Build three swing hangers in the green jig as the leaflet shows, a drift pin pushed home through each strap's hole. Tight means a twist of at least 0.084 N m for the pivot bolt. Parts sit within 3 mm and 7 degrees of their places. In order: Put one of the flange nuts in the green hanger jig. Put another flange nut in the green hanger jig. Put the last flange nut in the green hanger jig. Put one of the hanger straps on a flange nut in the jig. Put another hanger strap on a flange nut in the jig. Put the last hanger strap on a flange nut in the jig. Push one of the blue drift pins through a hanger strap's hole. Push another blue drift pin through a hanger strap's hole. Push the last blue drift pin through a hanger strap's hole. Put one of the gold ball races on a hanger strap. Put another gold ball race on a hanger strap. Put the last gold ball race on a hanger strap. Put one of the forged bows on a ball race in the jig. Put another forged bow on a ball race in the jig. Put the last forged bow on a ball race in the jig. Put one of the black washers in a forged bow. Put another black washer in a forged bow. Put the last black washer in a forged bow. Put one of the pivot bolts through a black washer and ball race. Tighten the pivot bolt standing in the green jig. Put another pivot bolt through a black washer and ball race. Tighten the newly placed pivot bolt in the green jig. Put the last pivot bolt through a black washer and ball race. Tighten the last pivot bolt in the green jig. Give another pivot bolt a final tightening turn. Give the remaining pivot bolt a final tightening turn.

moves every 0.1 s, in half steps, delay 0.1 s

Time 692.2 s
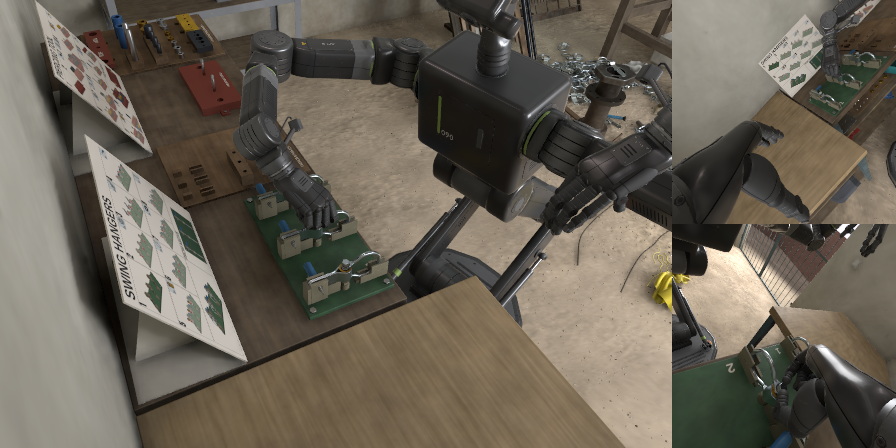C545 R496699450507600495586491450002t518534606i518558608m507544571r490540563l479539557e469652538 L597637398500600500598500521096t515512623i521394624m504394625r487393622l472396602e666651399

R500500502500516500500m500500497r500500497l500500498
R498502504500524500500i504481487m500500497r500500497l500500498e498490522
R498502504500528500500
R498502502500528500500m500500497r499501498l500501498
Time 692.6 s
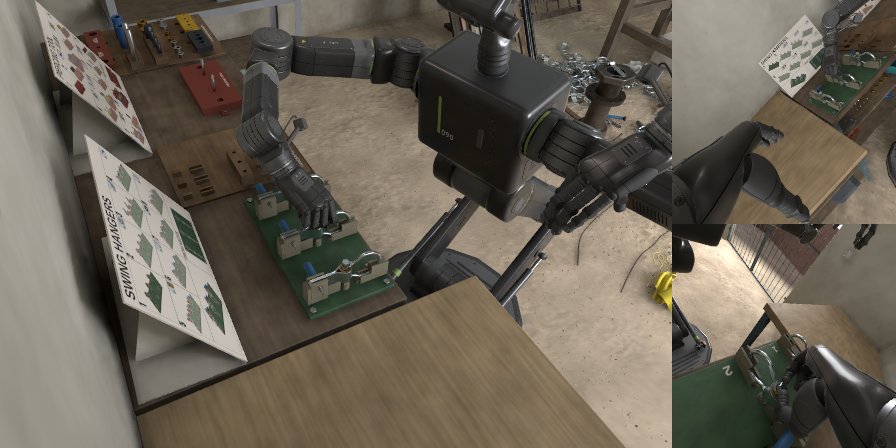C545 R496699450507600495581491442002t517534606i519558608m507544567r491540559l479539554e468651541 L597637398500600500598500521096t515512623i521394624m504394625r487393622l472396602e666651399

R498502502500528500500
R498502502500528500500
R498502502500530500500t505519488m500501498r500501499l500501499e502480522
R498502502500530500500
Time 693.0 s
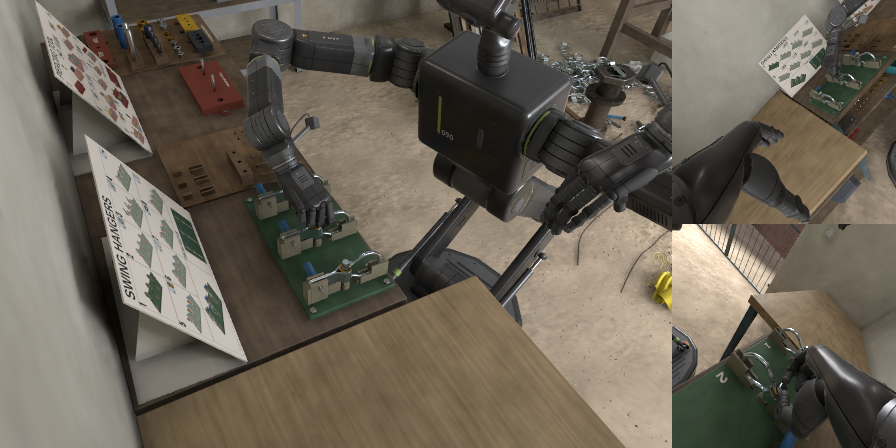C545 R496699450506600494568492427002t515534606i519558609m507544564r490540557l479540552e468649545 L597637398500600500598500521096t515512623i521394624m504394625r487393622l472396602e666651399

R498502504500530500500
R500502504498526498500i504480486r500502499l500501499
R500502502498518498500
R500502502500508500500
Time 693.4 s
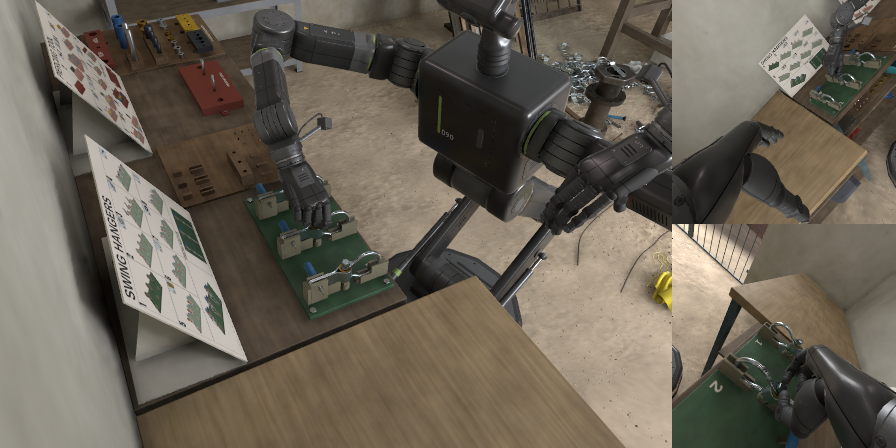C545 R496699450504600493553491416002t514534606i519558609m507545563r490542557l478541551e469645549 L597637398500600500598500521096t515512623i521394624m504394625r487393622l472396602e666651399

hold
hold
R502502504500490500500t505515492i503485490
R502500504500482500500t502505497i501494497
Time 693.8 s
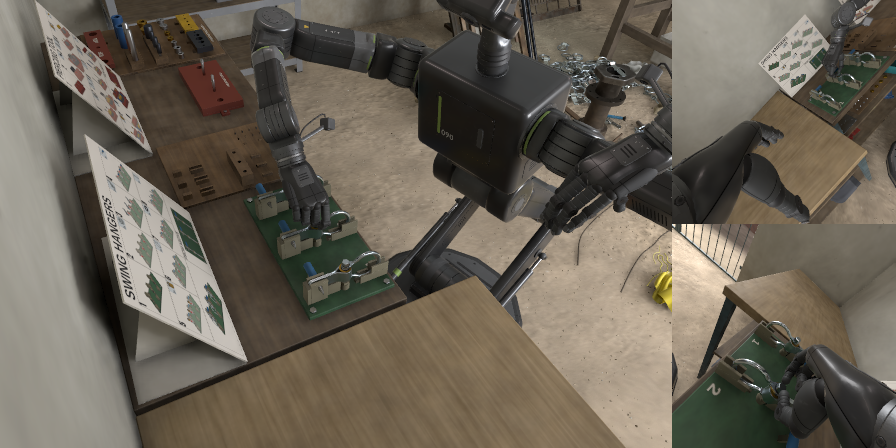C545 R495699450504600492550491414002t515534607i519558609m507545563r490543556l478542551e469644549 L597637398500600500598500521096t515512623i521394624m504394625r487393622l472396602e666651399

R502500504500476500500t500499500i500501500
R502500504500476500500t499498500e499510484
R502500502500484498500t499498500i500502500
Rt500497500i500503500
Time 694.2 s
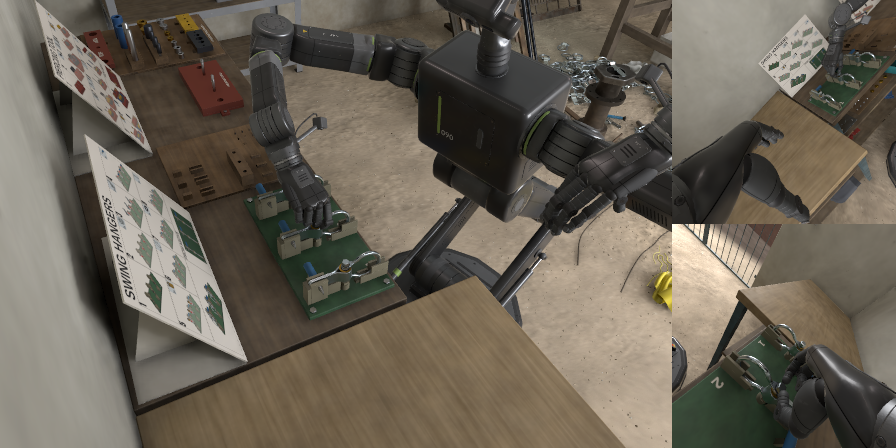C545 R496699450505600493562491422004t515533607i518559608m507545563r490543556l478542551e468647547 L597637398500600500598500521096t515512623i521394624m504394625r487393622l472396602e666651399

Rt500494501i499508500m500500502r500499501l500499501
R500496504t501495500i499507500m500499506r500497503
Rt502498500i499504500r500498506l501498505
Ri500500499m500500506r500499504l501499504
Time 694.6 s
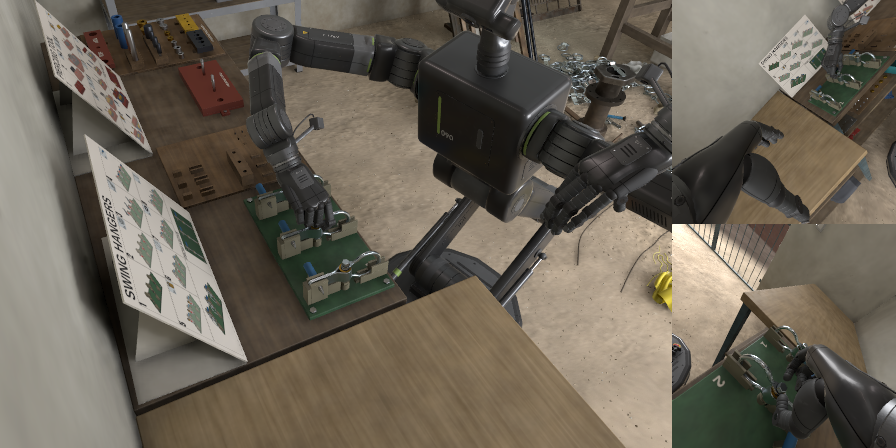C545 R496699450506600493564491424013t515527607i518565609m507544565r490541557l478541551e468647546 L597637398500600500598500521096t515512623i521394624m504394625r487393622l472396602e666651399

Rm500500506r500500503l501498504
Rr500500502l501498503
Rr500500502
Rr500500502l500500502
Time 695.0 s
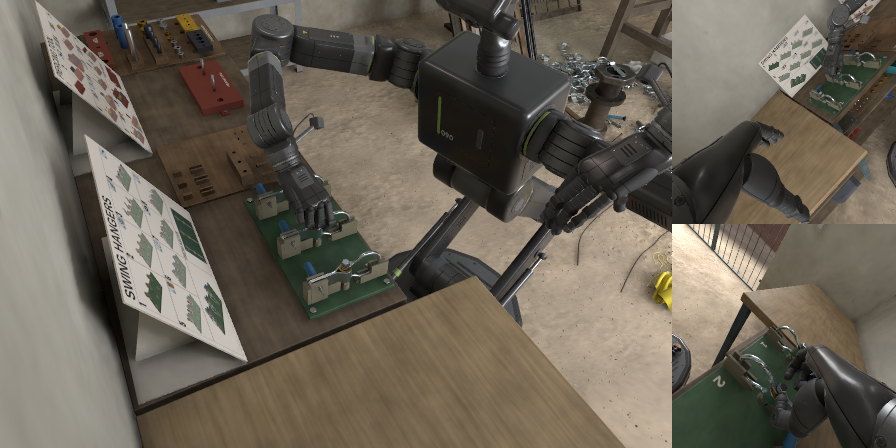C545 R496699450506600493564491424012t517528607i518566608m507544573r490540562l479538556e468647547 L597637398500600500598500521096t515512623i521394624m504394625r487393622l472396602e666651399

Rm499500501r500500502
Rr500500502
R500496502r500500502l500501501
R502480498
R505464492
R519462466500498502500l500500501
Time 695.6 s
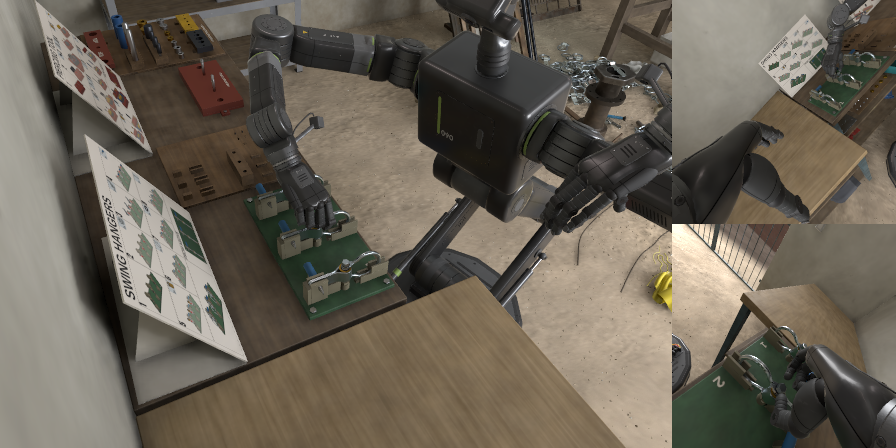C545 R496698450506600493564491424012t517528607i518566608m506544574r490540566l479539559e468647546 L597637398500600500598500521096t515512623i521394624m504394625r487393622l472396602e666651399

R531472441
R541486420500498500500e518484410
R545498412500498500500e524490406
R545508416e526498409
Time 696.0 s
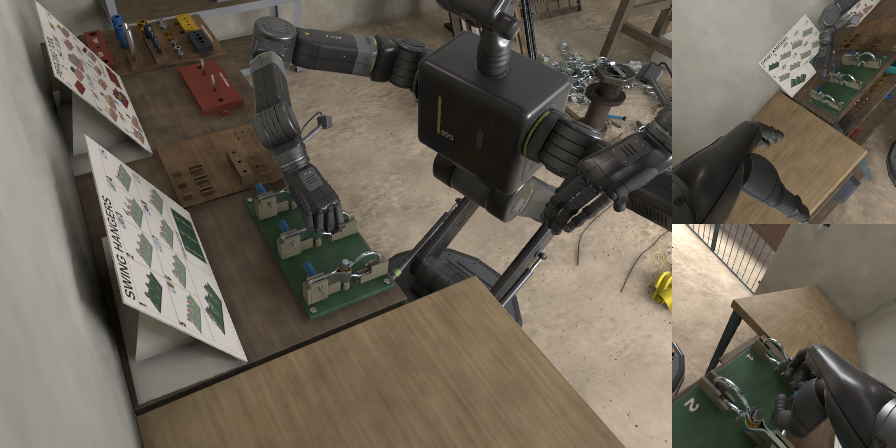C545 R501692439506600494565492424012t517528607i518566608m506544574r490540566l478539560e471644535 L597637398500600500598500521096t515512623i521394624m504394625r487393622l472396602e666651399

R540514426498498500500e527506417
R527518445e521512440
R519518464
R509520485
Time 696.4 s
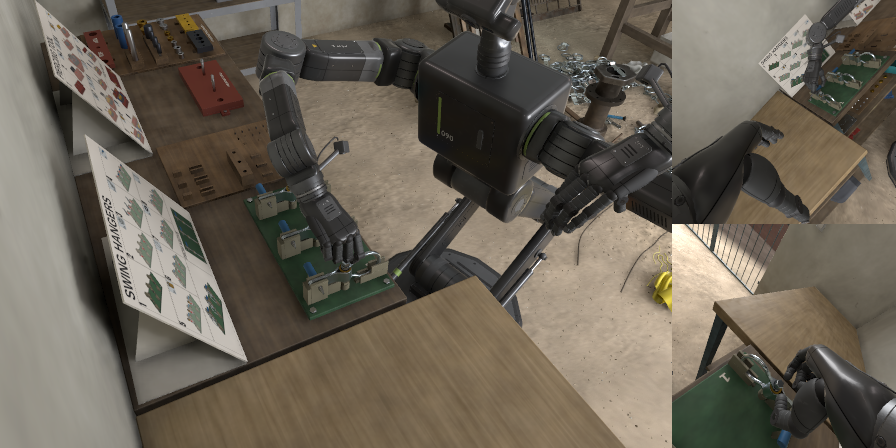C545 R509695423506600494566492425012t517528607i518566608m506544574r490540566l478539560e476644518 L597637397500600500598500521096t515512623i521394624m504394625r487393622l472396602e665651399

R504520498
R498514504
hold
R500498502
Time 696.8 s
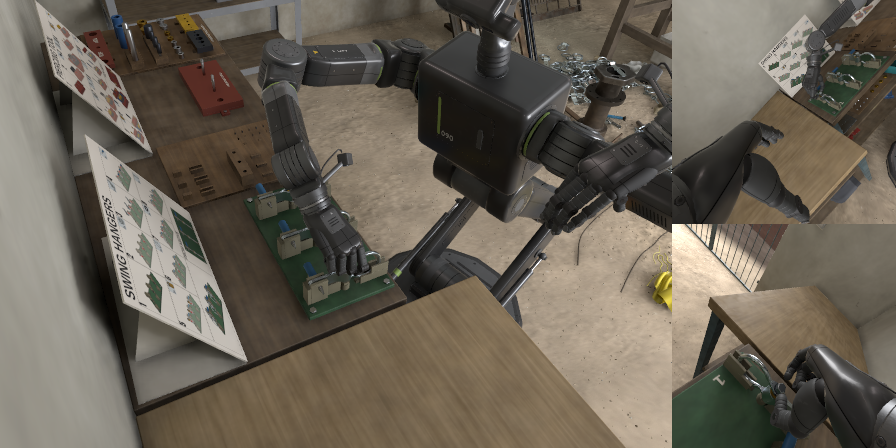C545 R510699421506600494566492425012t517528607i518566608m506544574r490540566l478539560e476647516 L597637398500600500598500521096t515512623i521394624m504394625r487393622l472396602e665651399

hold
hold
hold
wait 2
R500498504500482500500
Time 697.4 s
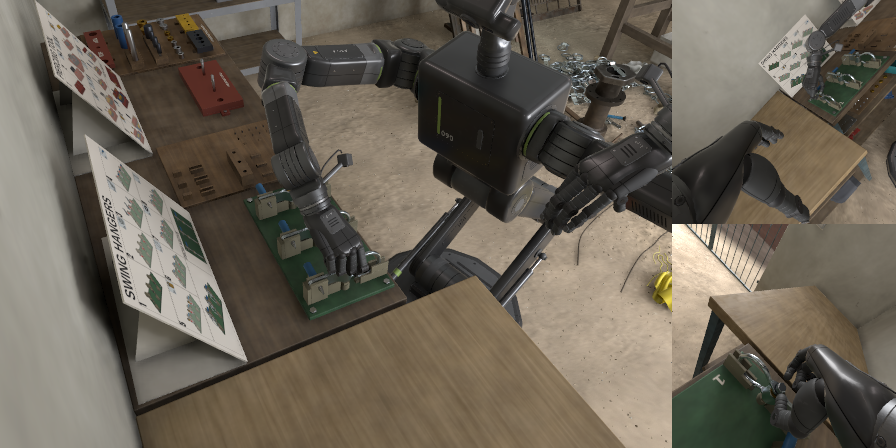C545 R510699421506600494566491425012t517528607i518566608m506544574r490540566l478539560e476647516 L597637398500600500598500521096t515512623i521394624m504394625r487393622l472396602e665651399

R503498506500466500500
R502498504500458500500
R502496504500458500500e517518464
R502496504500458500500
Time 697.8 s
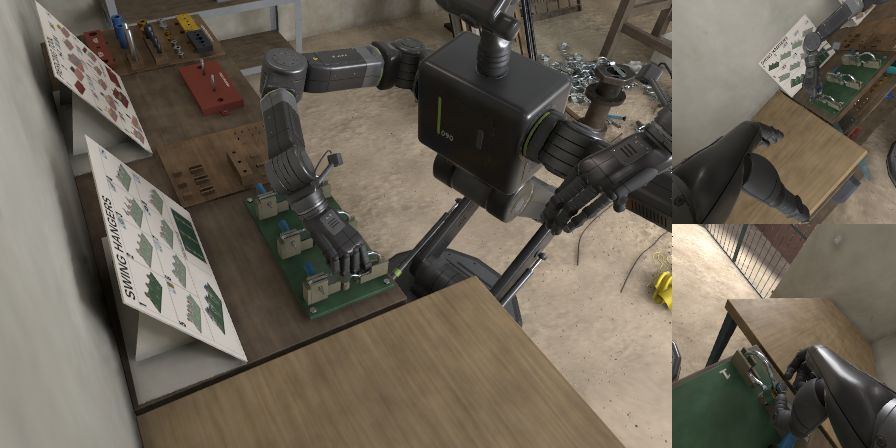C545 R511699421507600495579492439012t517528607i518566608m506544574r490540566l478539560e477651513 L597637398500600500598500521096t515512623i521394624m504394625r487393622l472396602e665651399

R502498504500458500500
R502498504500460500500
R500498502500462500500
R502496502500476500500
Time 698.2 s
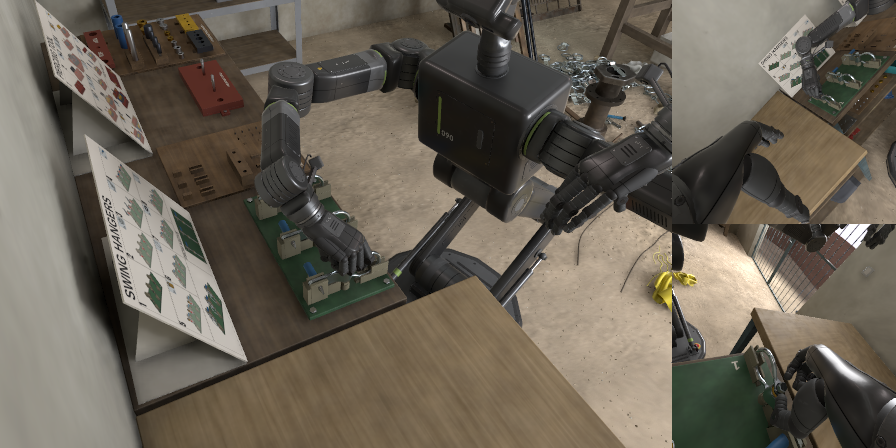C545 R511699421508600497593491464012t517528607i518566608m506544574r490540566l478539560e482654505 L597637398500600500598500521096t515512623i521394624m504394625r487393622l472396602e665651399

R502498502500490500500
hold
Rt500503500i500497500
Rt500505500i500495500
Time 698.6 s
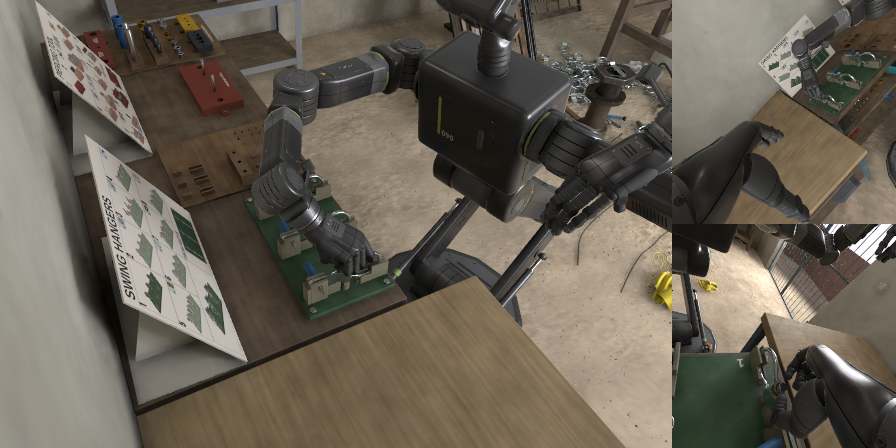C545 R511699421508600498596491475012t517528607i518566608m506544574r490540566l478539560e484655502 L597637398500600500598500521096t515512623i521394624m504394625r487393622l472396602e665651399

hold
Ri500495500
Rt501502500i501495500
Ri501495500
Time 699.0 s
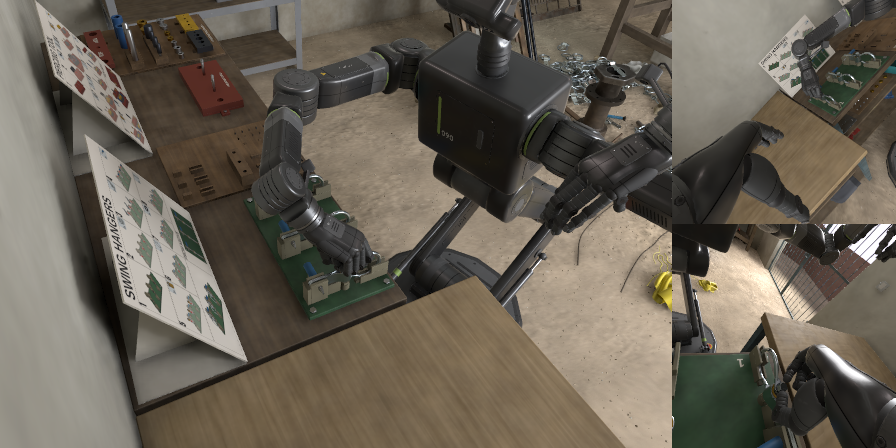C545 R511699421508600498596491475005t517532607i518561608m506544574r490540566l478539560e484655502 L597637398500600500598500521096t515512623i521394624m504394625r487393622l472396602e665651399

Rt501497500i501495500
Rt500502498i500497498l500500499
Rt501511494i502491494m500500497r500500498l501500498
Rt502519489i503485489r500500497l501500497
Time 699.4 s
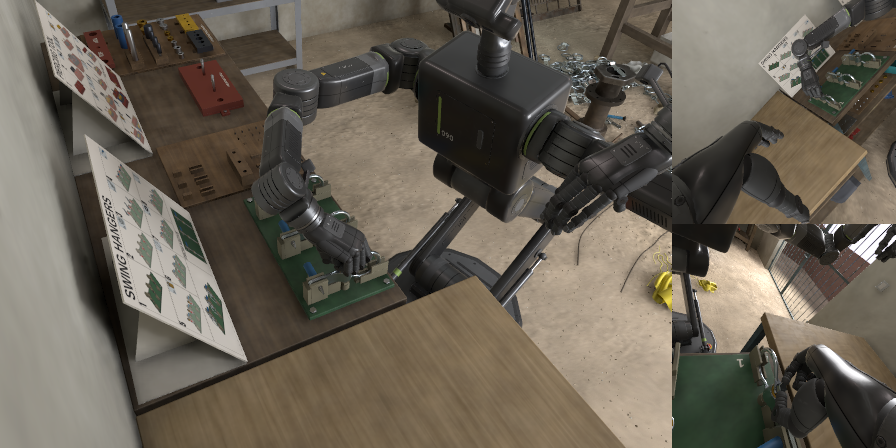C545 R511699421508600498596491475004t518531607i519557608m506544574r490540566l478539560e484655502 L597637398500600500598500521096t515512623i521394624m504394625r487393622l472396602e665651399

R498496504500498500500t502519489i503484489m501500497
R500498502500490500500t502520488i503482488m501500497r500500497l501500497
R500498500500482500500m500500497r500500497
R500500500500478500500m500500497l501500498
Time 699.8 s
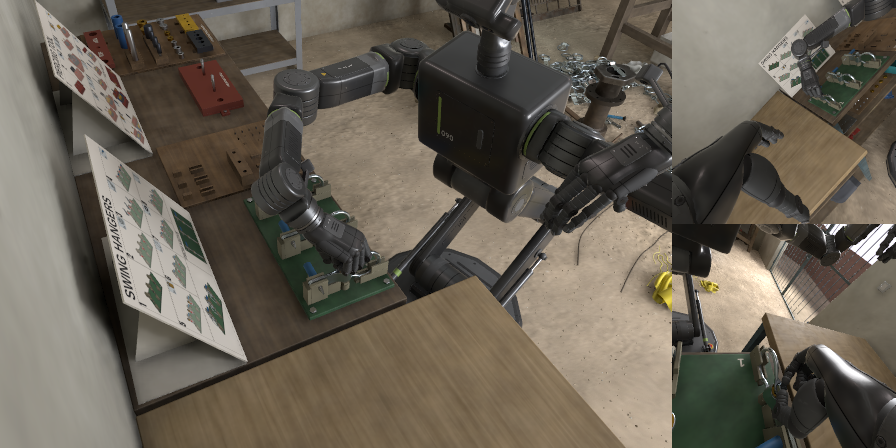C545 R511699421508600498597491477002t518534606i519557608m507544570r490540563l479539557e485656501 L597637398500600500598500521096t515512623i521394624m504394625r487393622l472396602e665651399

R500500500500480500500m500500497r500500497l500500498
R500500500500488500500
R500500502m500500497r499500497l500500498
R500500504500508500500e495494506
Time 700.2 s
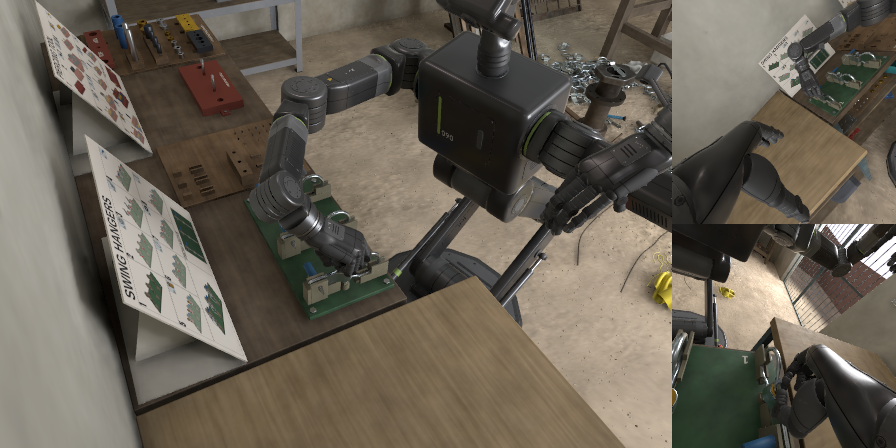C545 R511700421509600499599491490002t519534607i518557608m507544567r491540559l479539554e489656496 L597637397500600500598500521096t515512623i521394624m504394625r487393622l472396602e665651399

R500500504500520500500i504481487m500500497r500501498l500501499e482492522
R498500504500526500500
R498500502500528500500
R500500502498530500500m500501499r499501499l500501499
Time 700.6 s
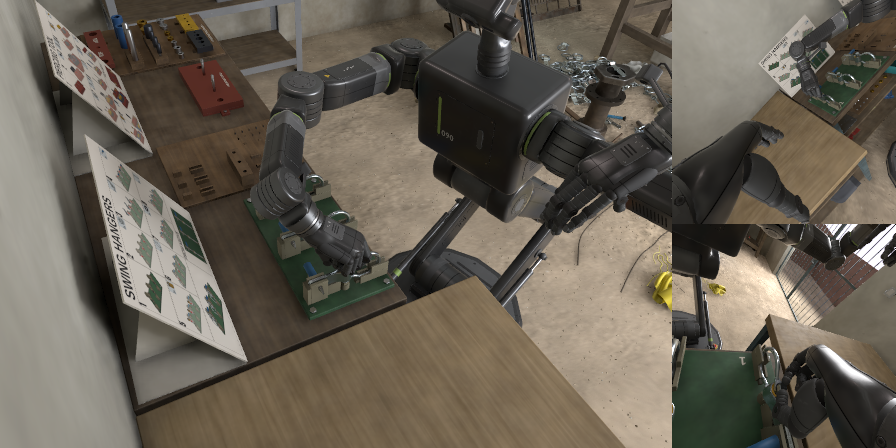C545 R511700421508600499597492479002t518534607i519557608m507544563r490540557l479540552e486655499 L597637398500600500598500521096t515512623i521394624m504394625r487393622l472396602e665651399

R498500504498530500500
R498500504500530500500
R498500502500530500500r500502499l500501499e484488527
R498500502500530500500
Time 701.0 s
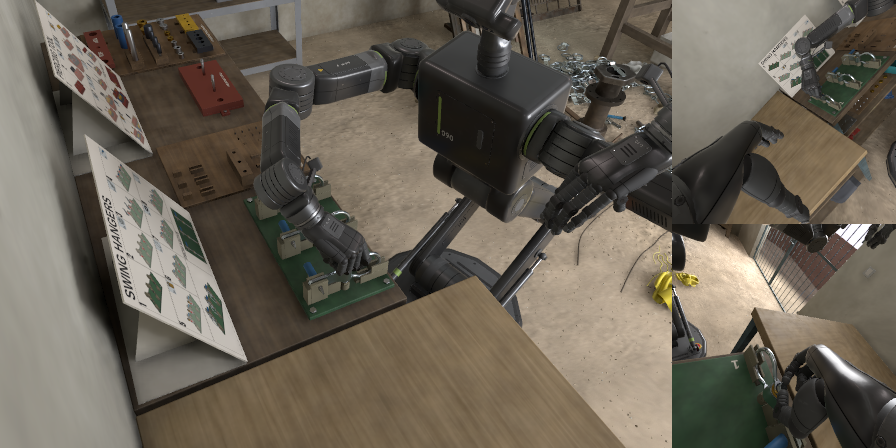C545 R511700421508600497591492460002t517534607i519557608m507545563r490541556l478541551e481654506 L597637398500600500598500521096t515512623i521394624m504394625r487393622l472396602e665651399

R498500504498530500500
R498500504498530500500
R498500502500530500500
R498500502500530500500
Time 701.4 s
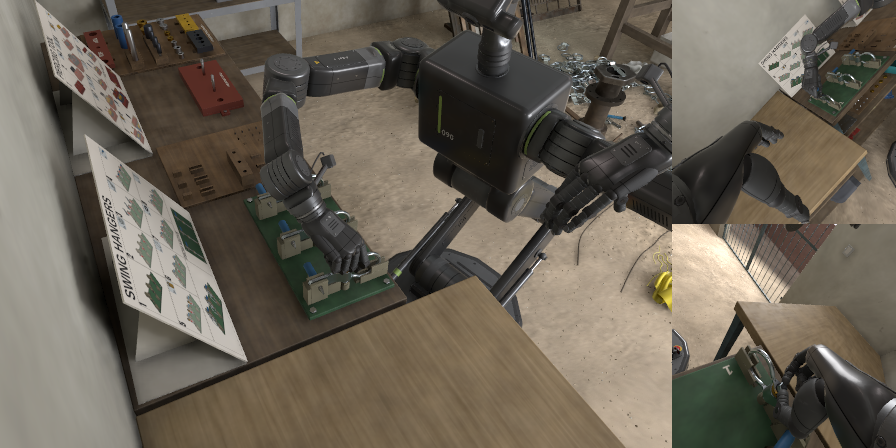C545 R511700421507600495581491442002t517534607i519557608m507545563r490543556l478542551e478652511 L597637398500600500598500521096t515512623i521394624m504394625r487393622l472396602e666651399

R498500502500528500500e494474521
R498500504500530500500
R498500504500530500500
R498500504500530500500
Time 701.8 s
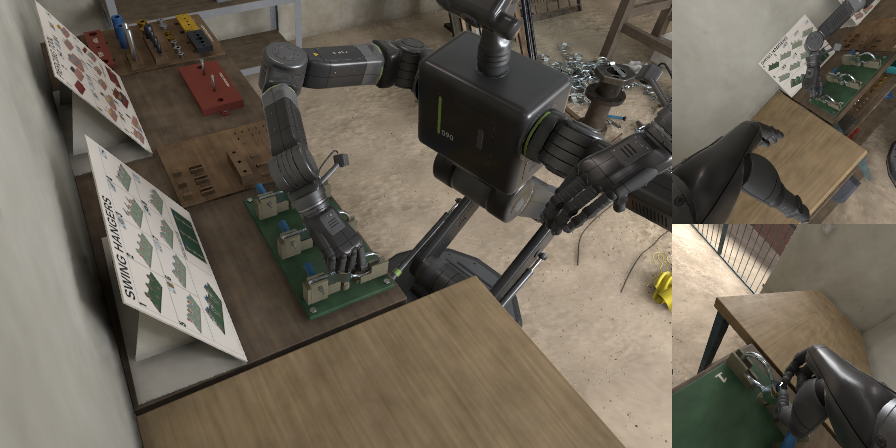C545 R510700421506600494568492427002t517534607i519557608m507545563r490543556l478542551e477647515 L597637398500600500598500521096t515512623i521394624m504394625r487393622l472396602e665651399

R498500504500530500500
R498500504498530502500
R498500502498530502500
R498500502500530500500
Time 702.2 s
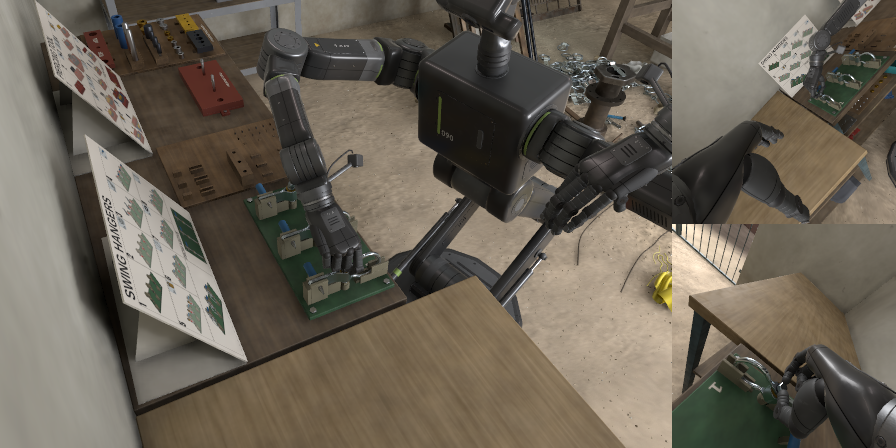C545 R510700421505600493551491415002t516534607i519557608m507545563r490543556l478542551e477641519 L597637398500600500598500521096t515512623i521394624m504394625r487393622l472396602e665651399

R498500502500528500500e516452501
R498500504500518500500
hold
R500500502
